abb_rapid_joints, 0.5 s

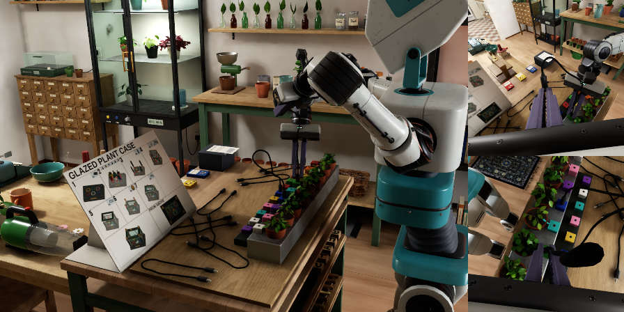R joints 94 45 -95 107 112 -66 -44, 413 -69 116, -10 46 -88, 98 21 0, 12. L joints 150 45 -118 130 -88 37 55, 442 30 351, 60 -54 -59, -65 -76 4, 4. Torso joints 399. Base. Camera -56 1386 721, 41 -85 -33, -90 -43 -3
T_ROB_R: MoveAbsJ [94.2,44.7,-95.0,107.4,111.7,-66.1,-44.3], vmax, fine, tool0;
T_ROB_R: g_MoveTo 11.5;
T_ROB_L: MoveAbsJ [149.9,44.5,-118.3,130.0,-88.5,37.2,55.2], vmax, fine, tool0;
T_ROB_L: g_MoveTo 3.5;
Set_torso [398.8];
Set_base [0.0,0.0,0.0];

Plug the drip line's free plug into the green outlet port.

T_ROB_R: MoveAbsJ [94.4,44.6,-94.9,107.3,111.9,-66.5,-44.1], vmax, fine, tool0;
T_ROB_R: g_MoveTo 26.5;
T_ROB_L: MoveAbsJ [149.8,44.6,-118.3,130.0,-88.6,37.1,55.2], vmax, fine, tool0;
T_ROB_L: g_MoveTo 0.0;
Set_base [-0.1,-0.1,0.0];
